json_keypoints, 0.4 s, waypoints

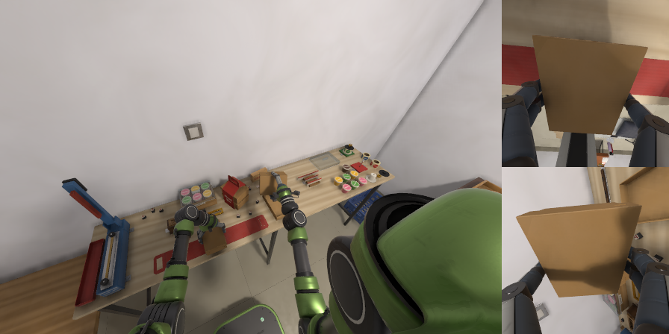R 571 -359 1085, 88 -9 -47, -45 17 -87, 103, tips 0 -61 146, 12 60 147, -12 59 146. L 525 1 901, -9 -1 -100, 0 -100 1, 103, tips 0 60 146, 12 -60 147, -12 -60 147. Base. Camera 108 -33 1762, 65 -28 -70, -39 -92 0
{"right": {"points": [465.4, -348.0, 1141.7, 598.6, -369.3, 1139.1, 542.7, -348.5, 1031.1], "thumb": [0.0, -61.4, 145.7], "index": [11.5, 59.5, 147.2], "middle": [-11.5, 58.6, 146.4]}, "left": {"points": [535.6, 1.6, 1020.7, 524.8, -60.6, 901.5, 525.4, 62.5, 900.8], "thumb": [0.0, 60.1, 145.7], "index": [11.5, -60.2, 147.1], "middle": [-11.5, -60.2, 147.1]}, "base": [0.0, 0.0, 0.000]}

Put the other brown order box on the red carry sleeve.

{"right": {"points": [457.1, -307.1, 1134.5, 586.3, -289.7, 1116.0, 529.2, -300.8, 1024.5], "thumb": [0.0, -53.2, 146.9], "index": [11.5, 53.5, 148.2], "middle": [-11.5, 49.5, 147.4]}, "left": {"points": [535.7, 1.5, 1002.9, 525.2, -53.6, 883.7, 525.6, 55.1, 883.0], "thumb": [0.0, 51.6, 146.8], "index": [11.5, -54.0, 148.1], "middle": [-11.5, -52.6, 148.1]}, "base": [0.1, 0.2, 0.000]}
